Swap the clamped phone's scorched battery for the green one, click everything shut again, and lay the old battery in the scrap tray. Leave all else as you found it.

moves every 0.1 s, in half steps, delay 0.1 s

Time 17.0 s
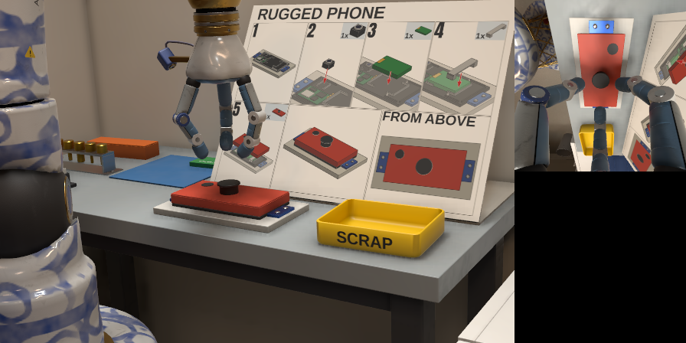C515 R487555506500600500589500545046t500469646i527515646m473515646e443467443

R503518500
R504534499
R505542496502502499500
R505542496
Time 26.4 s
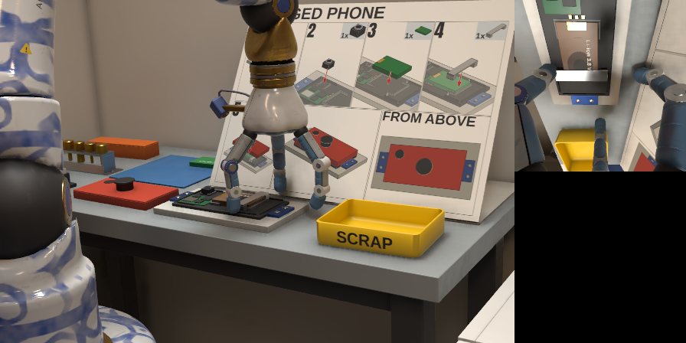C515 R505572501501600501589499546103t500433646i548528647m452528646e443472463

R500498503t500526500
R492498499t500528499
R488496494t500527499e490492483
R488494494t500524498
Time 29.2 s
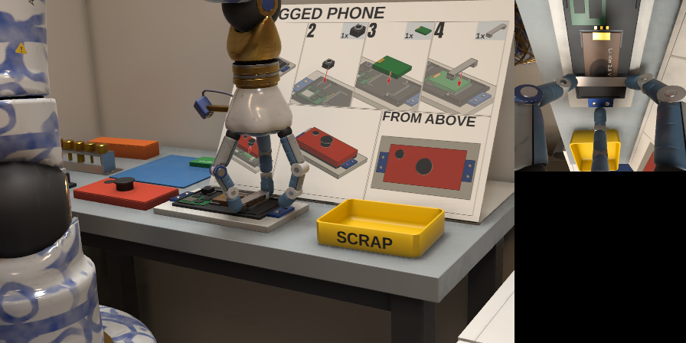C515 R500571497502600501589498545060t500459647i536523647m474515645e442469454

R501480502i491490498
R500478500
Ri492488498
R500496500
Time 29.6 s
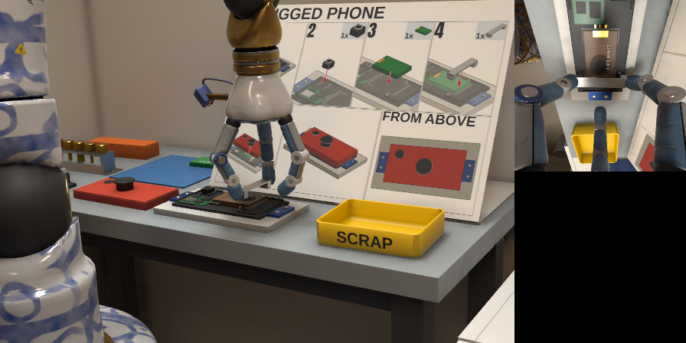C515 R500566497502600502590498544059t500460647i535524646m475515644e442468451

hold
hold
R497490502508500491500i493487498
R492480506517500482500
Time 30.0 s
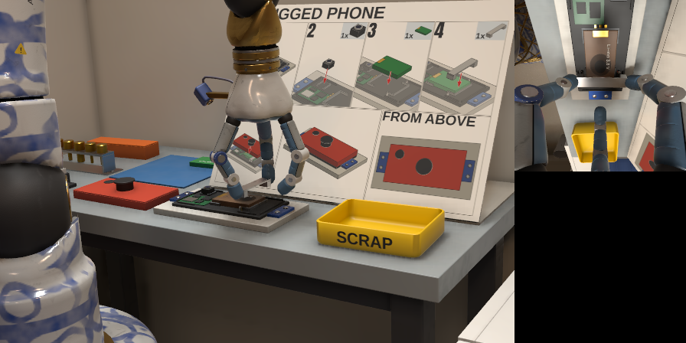C515 R500566497503600502590497544059t500460647i536524647m475515644e442468451

R484478512528500477500
R476478528537500473500
R463478547544498472500
R451480561547498475500
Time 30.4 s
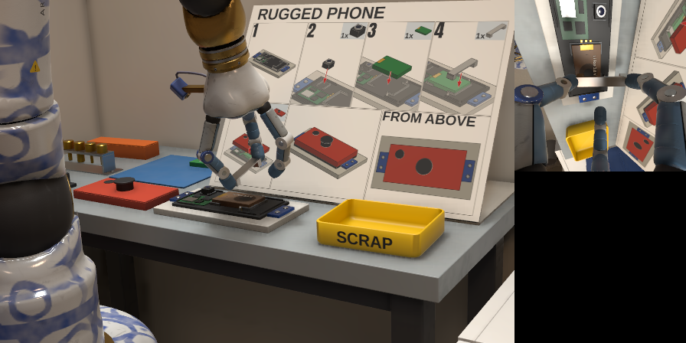C515 R496561503521594525586470540059t500460647i537523647m475515644e450467424

R444486572542496486500
R443494574532496496500
R446500578522496503500
R444506579514494509500
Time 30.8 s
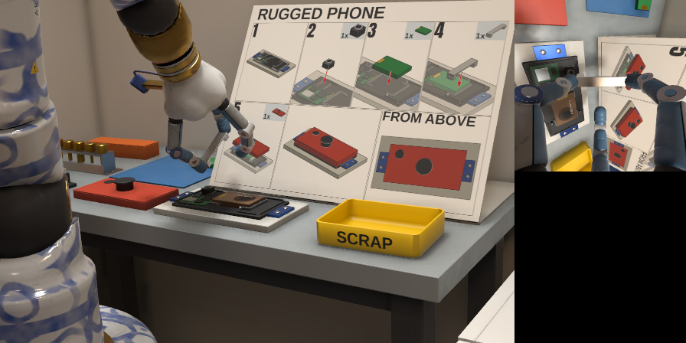C515 R484558520528582551582452532059t500460647i537523647m475515644e447467419

R444510579504494515500
R447514579492496516500
R448518581480498517500
R448522581469498518500
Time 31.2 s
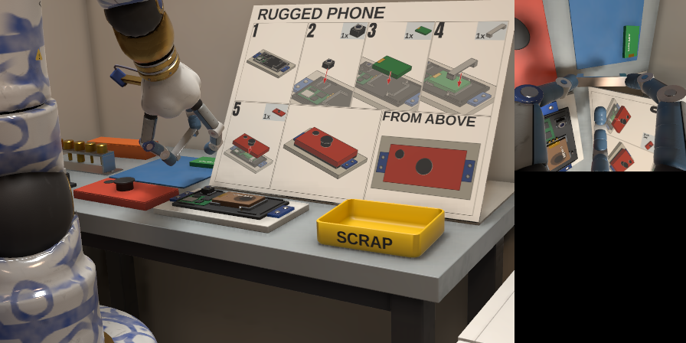C515 R472560538518585550586461534059t500460647i537523647m475515644e444466435

R450526574459496518500
R458532564453496517500
R470534547454498515500
R483532530458500511500
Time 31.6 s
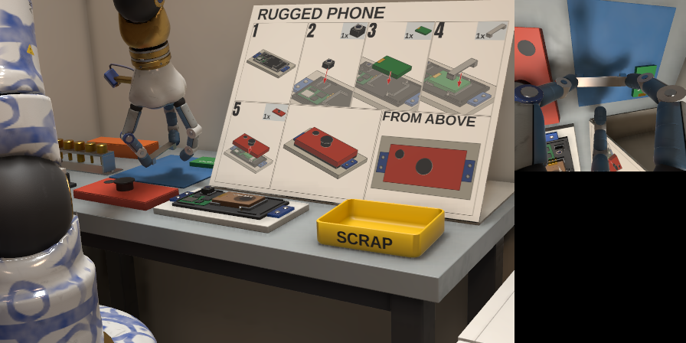C515 R462567552506598521588485544059t500460647i537523647m475515644e431473466

R491526514470500507500
R498524507484500505500
R500518503494500502500
R501512502
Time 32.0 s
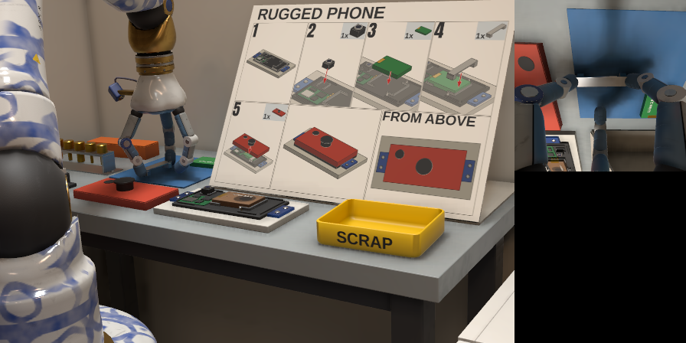C515 R460573555501600501589499546059t500460647i537523647m475515644e430484482

hold
R502502499
hold
hold
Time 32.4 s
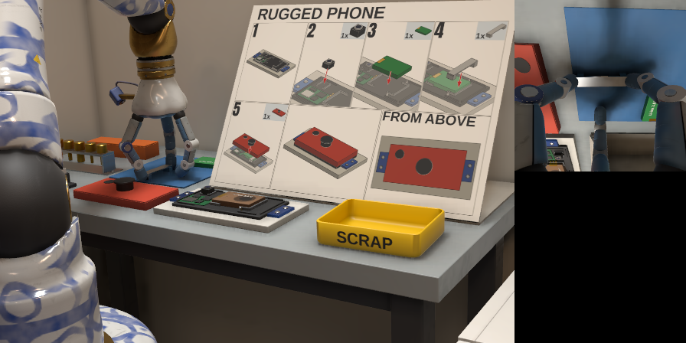C515 R460574555501600501589498546059t500460647i537523647m475515644e430484483

Rt500507498i493492498
R502500499t500502500i498497500
Rt500499500i501500500
R503500498t500499500i501500500m499501500
Rt500498500i501501500m498501500
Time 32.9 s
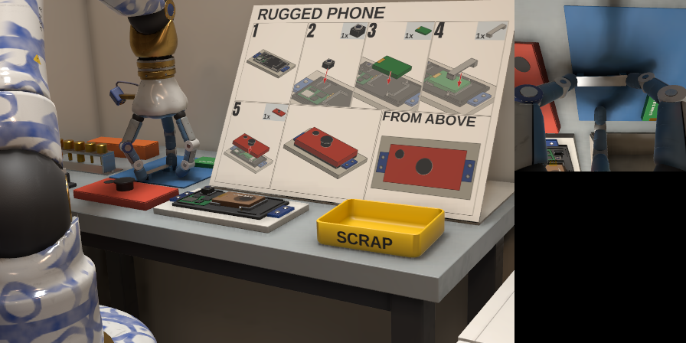C515 R460574555501600501589498546061t500458647i538524647m475515644e430484483

R502494499t500498500i502501500m497502500
R500476500t500495500i505503500m492504501
R500458500t500492500i508504500m485508502
R500452500t500494500i505502500m486508502
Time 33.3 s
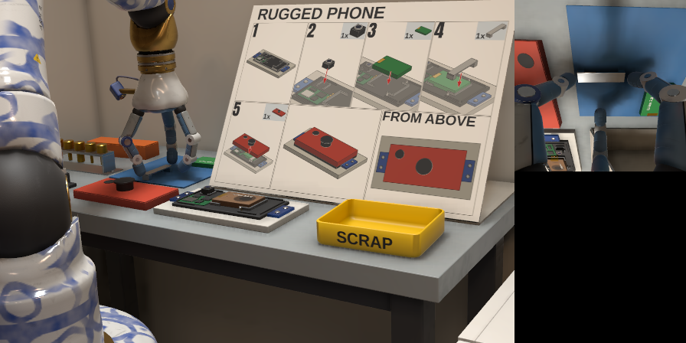C515 R460570554501600501589498546069t500455647i542525647m470517645e430483482

R500458500i502500500
R500478500i498498500m495503501
Rm497502500
hold
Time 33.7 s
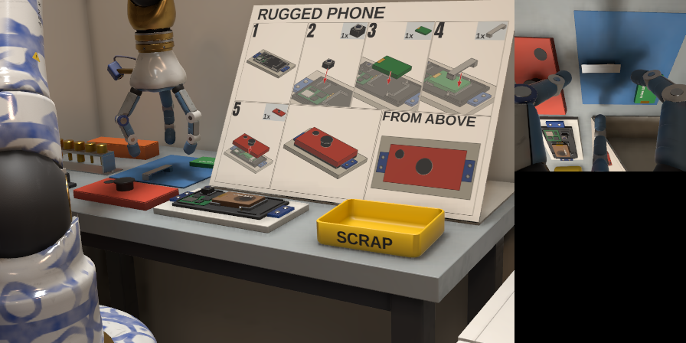C515 R460563554501600501589498546084t500450647i544526647m458524647e431482480

R502498499
Re492504503
R500500500t500495501i504502501m496502501
Rt500485502i513507502m487507502
Rt500474501i522512501m478513501
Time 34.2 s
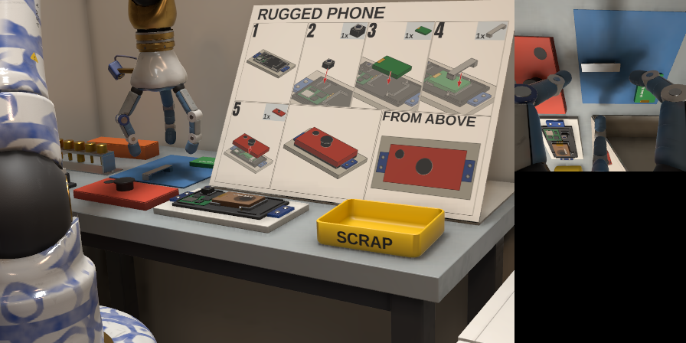C515 R461563554501600501589498546085t500449647i544526647m456525647e430482480

Rt500475499i523513498m477514499
Rt500485499m484510498
Rt500491498i508505498
hold
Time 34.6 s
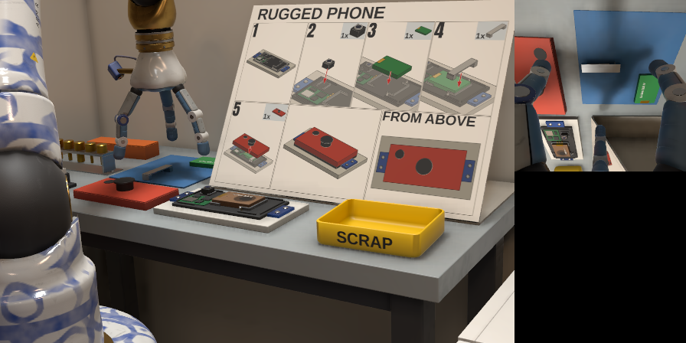C515 R460563554501600501589498546140t500422648i567539647m432540647e430482480

hold
Rm499500500
R500498500t500506500i497498500m502498500
R501488494509500498500t500512500i492496500m507496500
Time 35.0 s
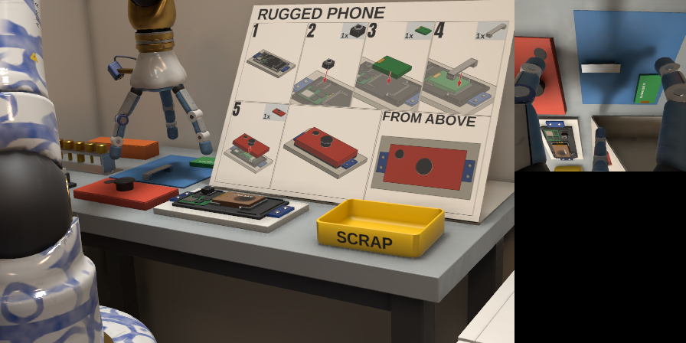C515 R460563554501600501589498546142t500418647i571541647m429541647e430482480

R502478489519500496500t500512500i490494500m510494500
R506472481528500494500t500510500i490494500m509495500
R509472476534500492500t500507500i491494500m509495500
R512472466536500491500t500505500i490494500m509495500
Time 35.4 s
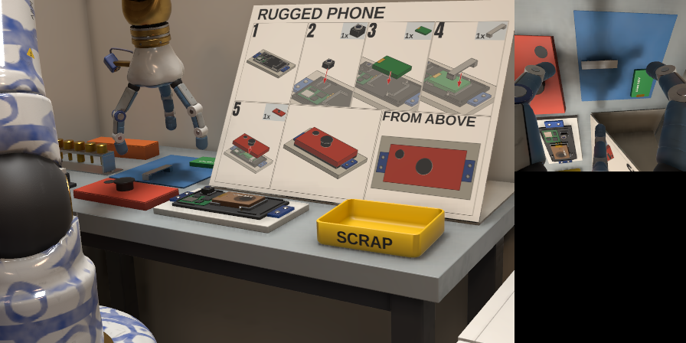C515 R461560553504599514589490545124t500431647i561535647m439535647e430476471

R519476459536502491500t500504500i490495500m509495500
R525480449533502488500t500505500i490495500m509495500
R529484441532502486500t500507500i490495500m509494500
R534490435528502484500t500508500i490494500m509494500
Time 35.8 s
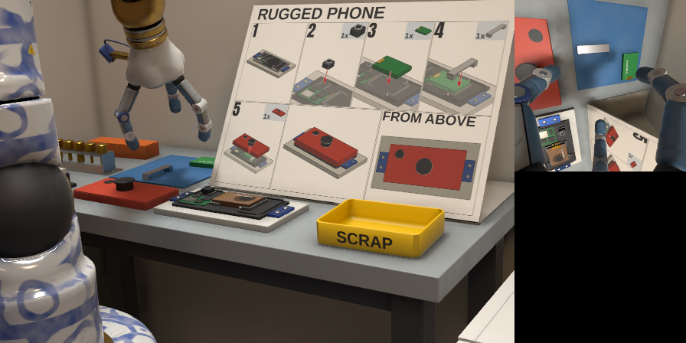C515 R465554544512591540587471539103t500437647i549529647m449530647e437467446

R538494430521504485500t500508499i490494498m509494499
R540498430514504485500t500508500i490494494m510494497
R543504431504506485500t500508500i490494490m510494493
R544510432493506488500t500508500i495497494m511494489
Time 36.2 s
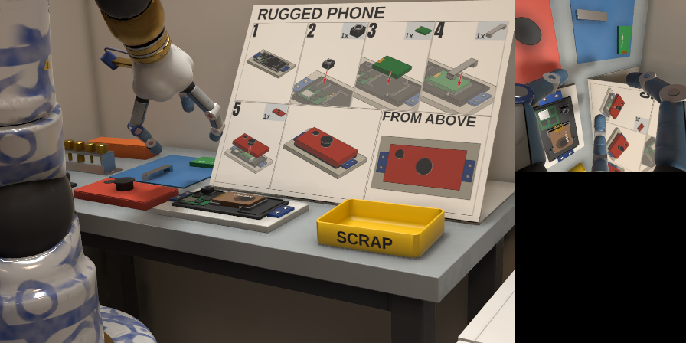C515 R473552529522580555584456531079t500447646i537522645m460523646e450467422

R547516435484506492500t500510496i496498494m505498494
R548522440475506496500t500512491i497498496m504498494
R547526443468506501500t500511490
R543528451465504506500t500505494i499499498
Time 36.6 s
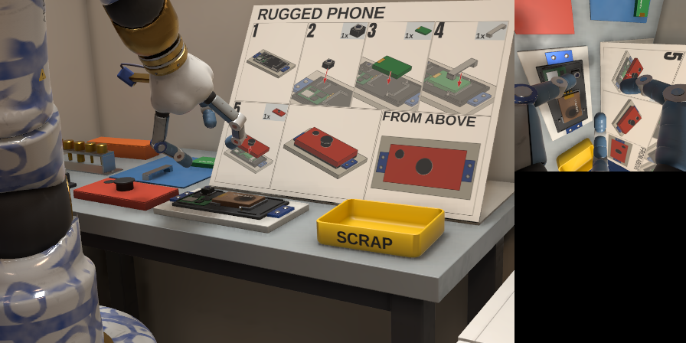C515 R483556515529584547583454532058t500459643i530518636m469518637e451469413

R537530460463504510500t500503496
R530530470464502515500t500502498
R525530477464502519500t500503501i494497497m506497497
R520530483467502519500t500499502i500501500m500500499
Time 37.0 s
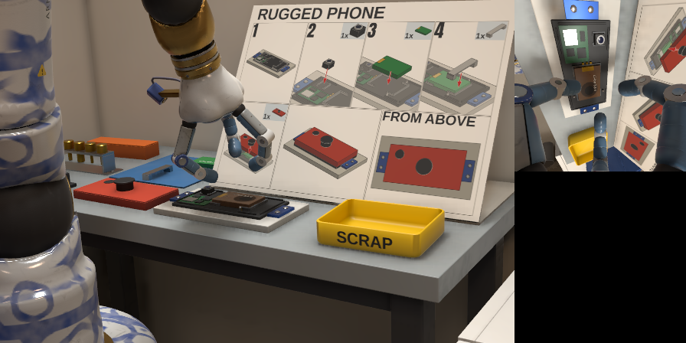C515 R491563504522595523586470541051t500466636i529517635m471517635e452467422

R514528489471502519500t500501500i499500500m501500500e414504649
R510524497479500515500t500500497i503501501m497502501
R507520502486500511500m498501501
R506514498490500507500
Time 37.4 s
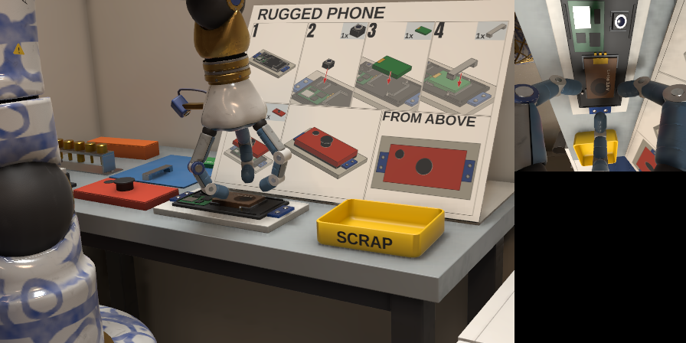C515 R494570501509600502589492544049t500467636i527516634m472516634e437468451

hold
hold
R500500500
R500502500
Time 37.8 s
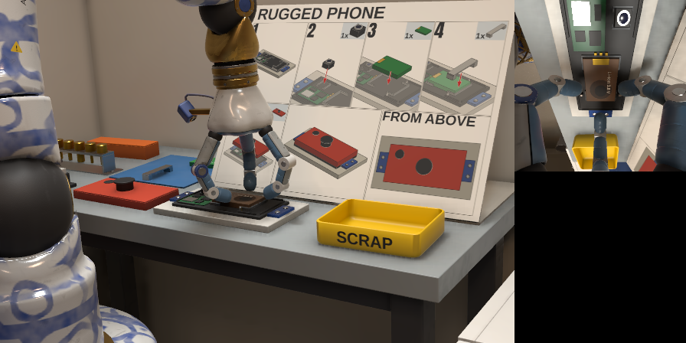C515 R495571501505600497589496545050t500467634i529516634m471517634e436470457

R500510500
R500518500
R500514500502500499500
R500504500
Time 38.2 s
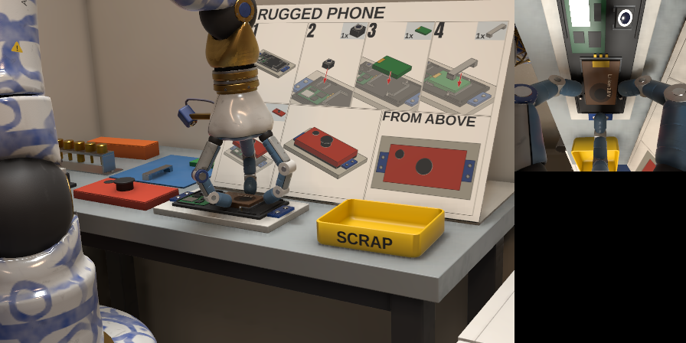C515 R495574501505600497589496545050t500467634i529516634m471517634e436471459

hold
hold
Rt500505499i496498499m504498499
R500502500m504498498
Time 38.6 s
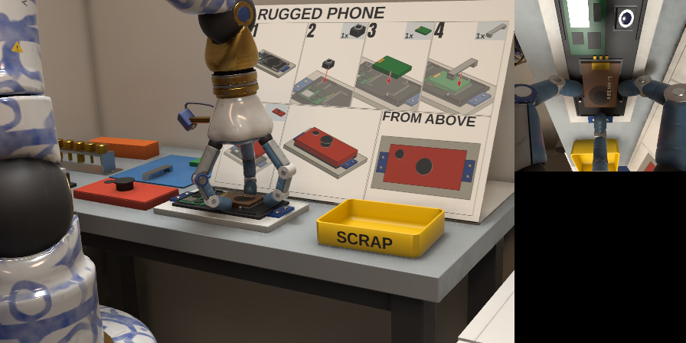C515 R495574501506600498589495544050t500467634i529516634m471517634e436470459

R500504500
Rt500498500i501501500m502498499
Ri498498499m502499499
R500502500t500501500i495496497m504497498
Rt500504499i492495496m507496497
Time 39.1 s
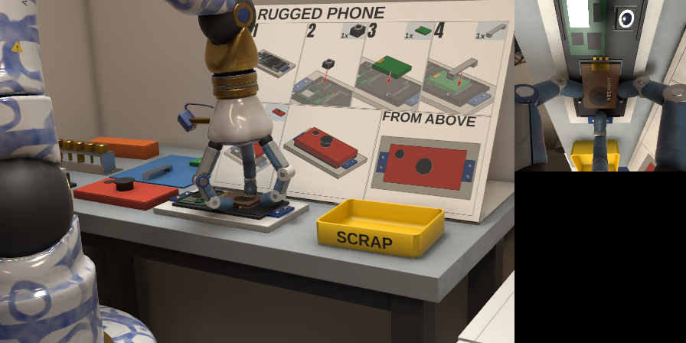C515 R495575501506600498589495544044t500469633i527516633m475514632e436470459

R500502500
Rt500504498i493495497
Rt500505498i492494497m504498499
R500498500
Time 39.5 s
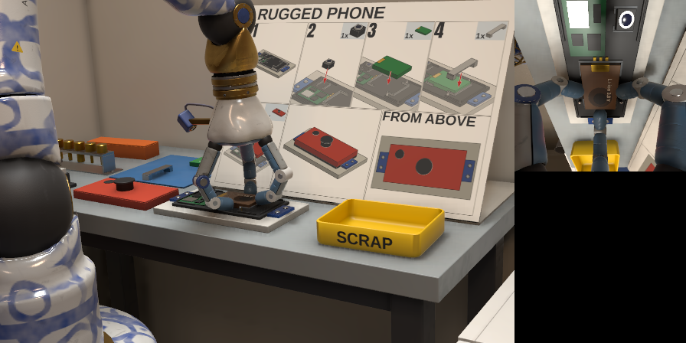C515 R494575501506600498589496545038t500470633i525515632m481511630e436471459

R498494501
R498492501
R500490500
R500486500
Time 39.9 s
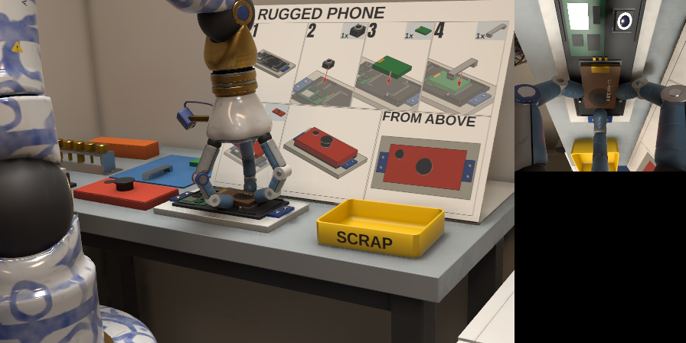C515 R494574501506600498589495544037t500470633i524515632m482510630e436470458

R500484500
R500490500i494493498m502499499
hold
hold
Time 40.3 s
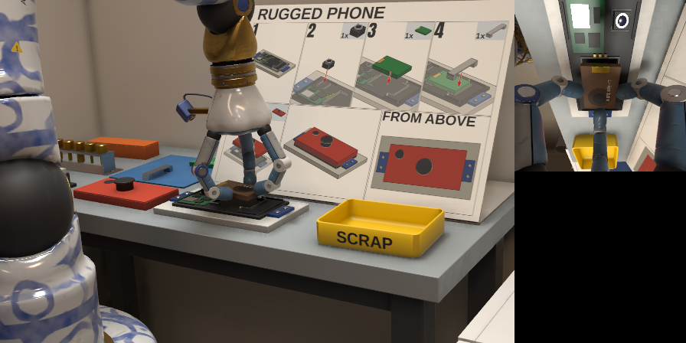C515 R494571501506600498589495544037t500470633i524515633m482510630e436470456

R504488495507494492500
R509478488515488484500
R516478481516480478500
R521484482514474475500i494492496e600500356
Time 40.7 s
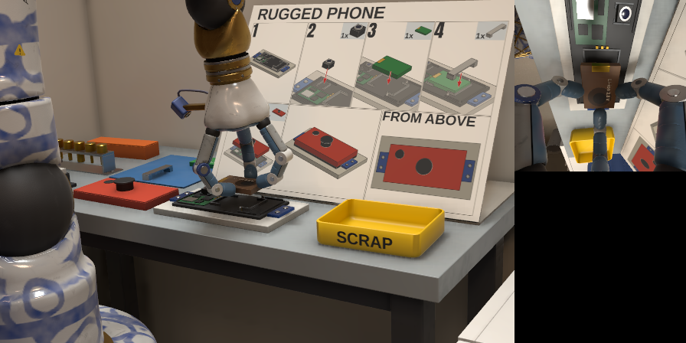C515 R496568499514599506586485549037t500470633i524515634m482510630e440467445

R531482482513468470500e564512388
R535478477508462464500e531514407
R539480471501458464500
R541484472494456465500
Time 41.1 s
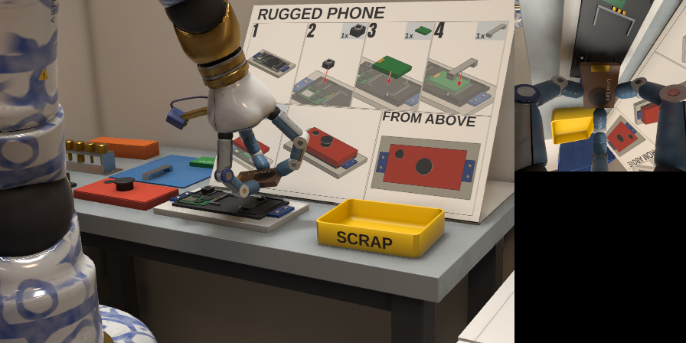C515 R503564495533592520564463568036t500470633i524515634m482510630e455468418

R545488469489456466500
R545490469486456468500
R546492468481454471500
R548494467481452474500e515522454
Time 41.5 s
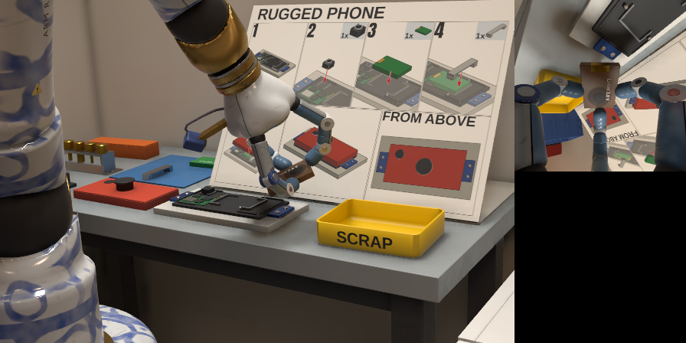C515 R513561489547584527526458587037t500470633i524515634m482510630e456471406

R549496466482452479500e526530444
R549498466481450484500
R549500469478450491500
R551502467478450497500
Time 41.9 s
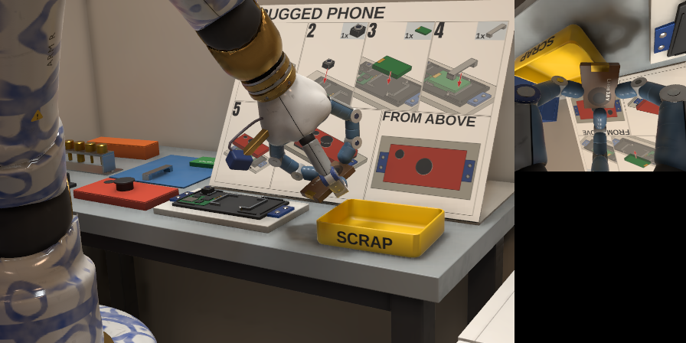C515 R524560481547582533485471594037t500470633i524514634m482510630e462478394

R549508469479450505500i495492496m501498498e574572445
R543514473481456514500e581574462
R531518482483466520500
R520518490487478520500
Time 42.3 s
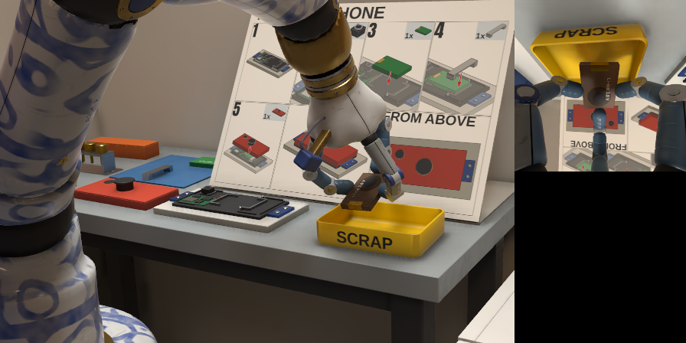C515 R534563475529589534454482587037t500469633i525514633m482509629e477493382

R509512496491490514500
hold
R500500500498500501500
R500500500500500500500
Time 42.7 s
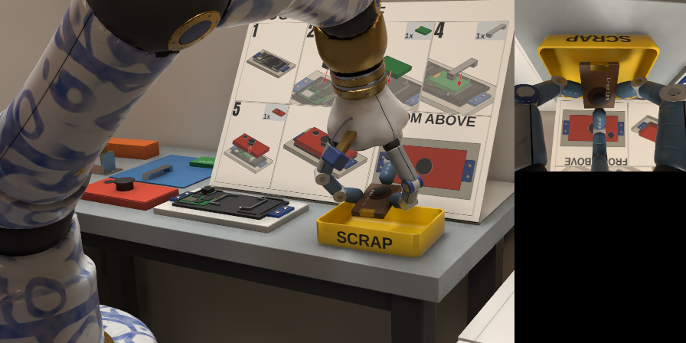C515 R535566474519593531449482584037t500469633i525514633m482509629e485498383

hold
hold
R500518497
R500536497502502499500
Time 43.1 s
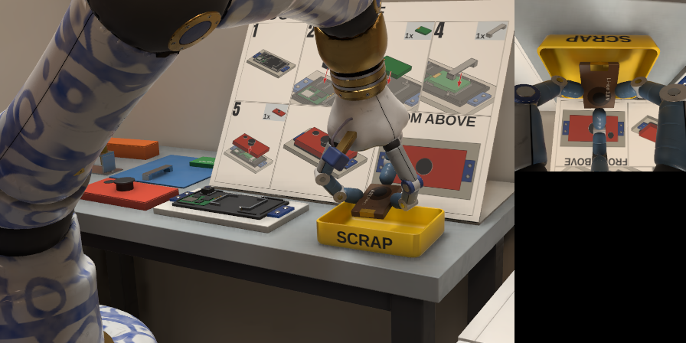C515 R535566474519593531449482584037t500469633i525514633m482509629e485498383

R500538497
R499532498
R500524500
R500518500
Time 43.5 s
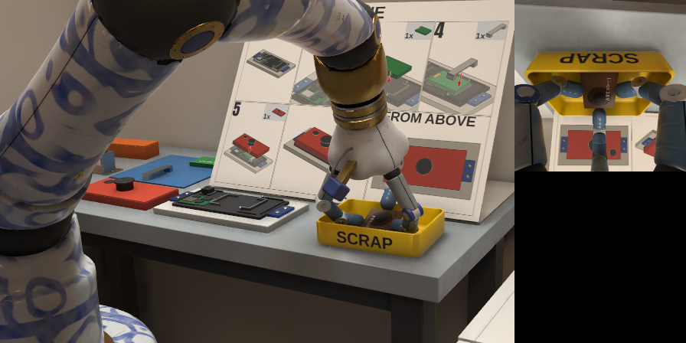C515 R535574473519593532450481585037t500469633i525514633m482509629e486499383

R500510500i494492496m501501501
hold
hold
R500498500t500504498i496494497
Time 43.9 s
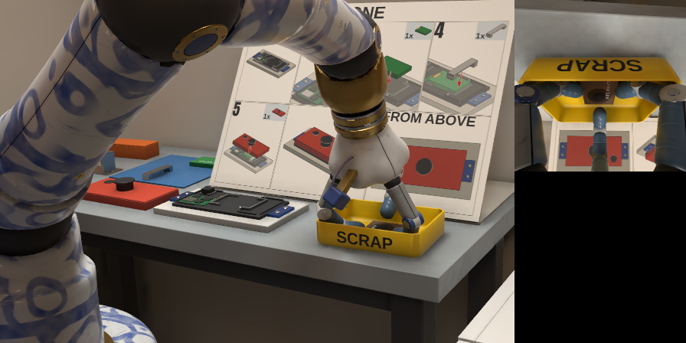C515 R535576473519593532450481585036t500469633i524514633m483509630e487500383

Rt500501499i498498499m500499499
R500498500t500500501i501500500
R500496500t500500501i501501500m499500499
Rt500499503i502501500m498501500
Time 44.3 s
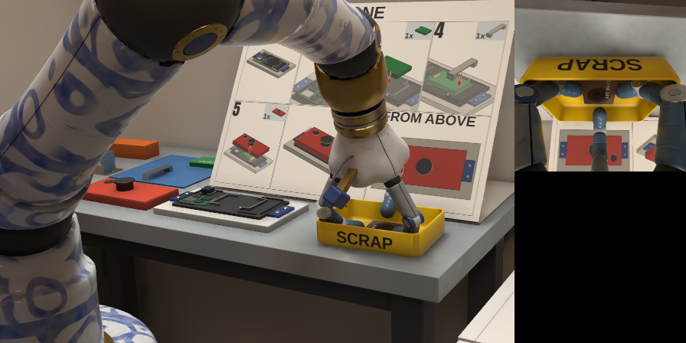C515 R535576473519593532450481585037t500468634i525515633m483509629e487500383

R500496500t500498504i502501500m497502501
R500496500t500497504i502501500m497502501
R500492500t500498501i503501501m495503501
R498474501499500498500t500499499m492505503
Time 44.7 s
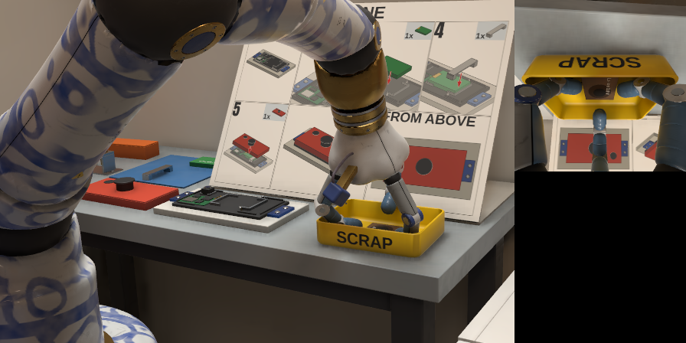C515 R535575473520593532450481585043t500466638i527516633m480510630e486500383

R491456504500498497500t500501498m492505504
R468450517505494486500t500502497e469484488
R444450532511490477500t500501498m497503502
R428460544512486476500m498502501
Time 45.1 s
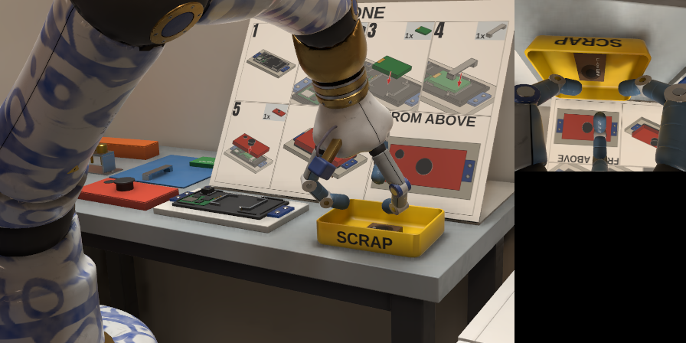C515 R531565476526590535446483583049t500467635i529516634m472515633e482497382

R422470553511482477500
R420476557511478482500e478484504
R420478560511476484500e492492506
R425482563510476487500
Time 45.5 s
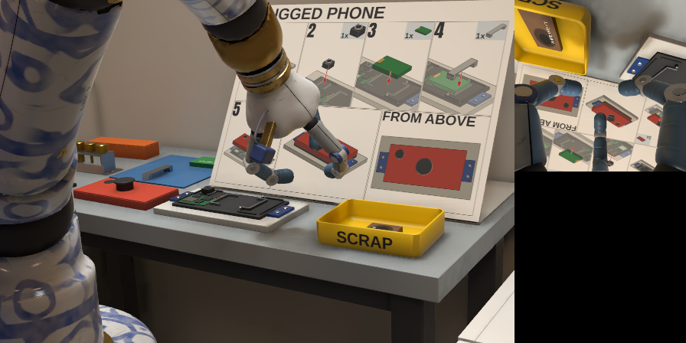C515 R514558488535582546433488573051t500467635i529516634m471517634e473491382

R424484566510474490500
R426486568510472493500
R427488569508472494500e520484540
R429492572505470496500e523482551
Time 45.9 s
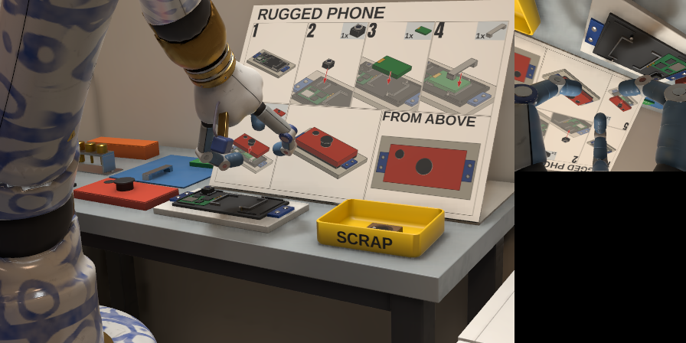C515 R497555503531576557419490558051t500466635i529516634m471517634e473486388

R432494576503468498500e520478560
R433492577502468496500e518478569
R434494579500468497500e519478576
R439498582498466497500e519482586
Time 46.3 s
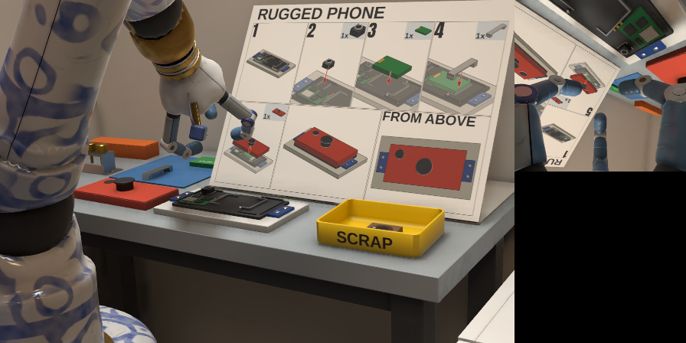C515 R482553520520575563408492538051t500466635i529516634m471517634e477481402

R443500584494466495500e519486593
R445502588491464492500e518492601
R448504591489464488500e519500610
R455506593485464486500e527516617
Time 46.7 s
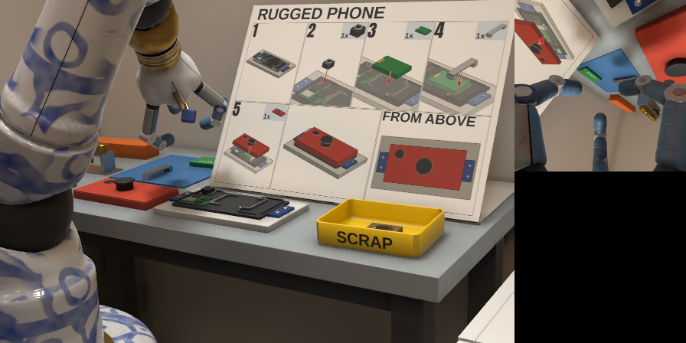C515 R469554539507578562401499513051t500466635i529516634m471517634e480477423

R461510596479462485500e532532628
R471518596474462485500e535552638
R480524597470460483500
R494532589464460485500
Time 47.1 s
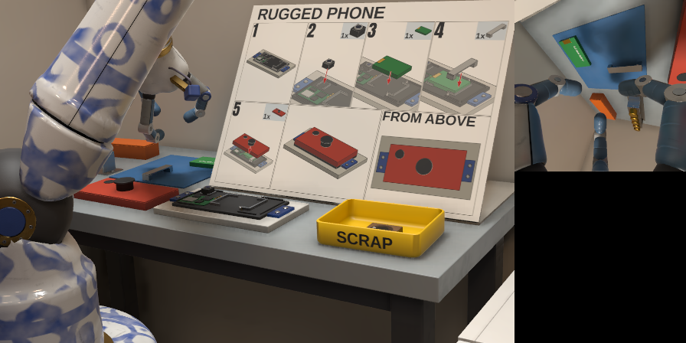C515 R461557560501588548402510483051t500466635i529516634m471517634e488484451

R507540580459464488500
R519548566458470494500
R526552548460476497500
R526548528469484498500
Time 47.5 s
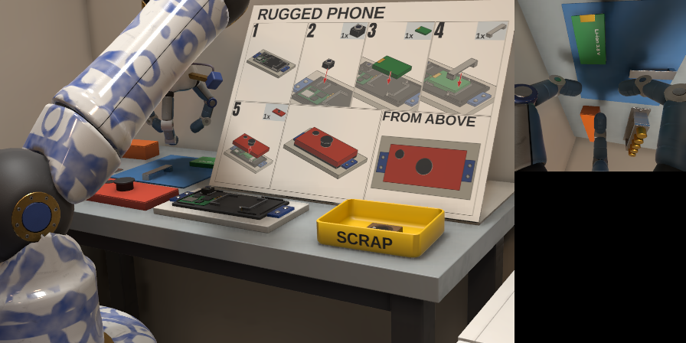C515 R464567575497598518410505456051t500466635i529516634m471517634e487503482

R520540513477492499500
R511522504487496500500
hold
hold
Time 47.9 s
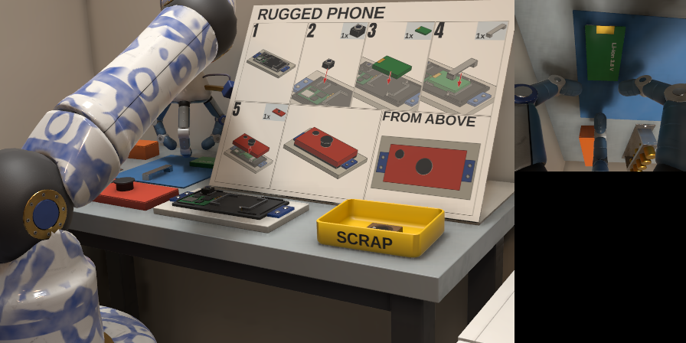C515 R467574577496600503413498450051t500466635i529516634m471517634e482514494

R500500500
R503502498
R518508487500502500500
R531514477502504499500
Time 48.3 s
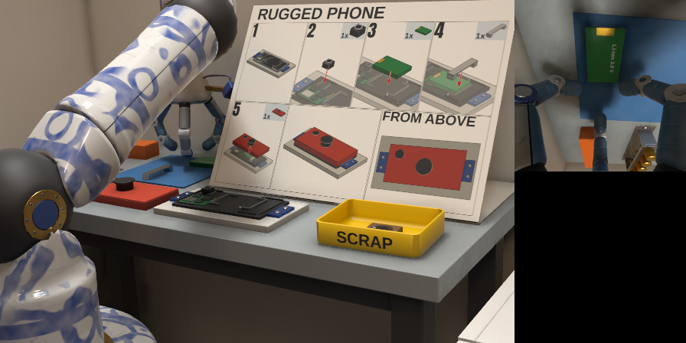C515 R468574576496600504413498451051t500466635i529516634m471517634e482514494

R531518477
R519516486500502500500
R510510493
hold
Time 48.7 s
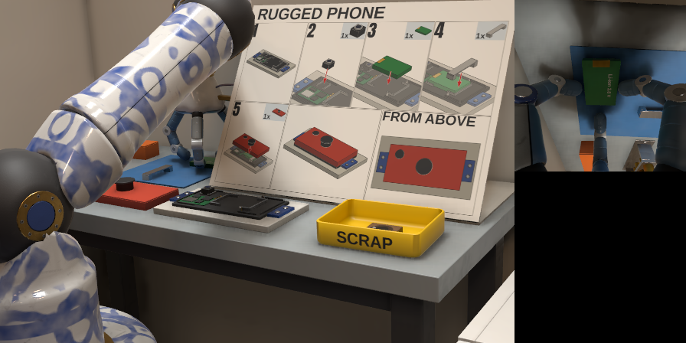C515 R473578573497600504412499452051t500466635i529516634m471517634e487513490

R500500500
hold
Rt500503498i497499498m503498498
R500500500t500505498i495498498m505497498
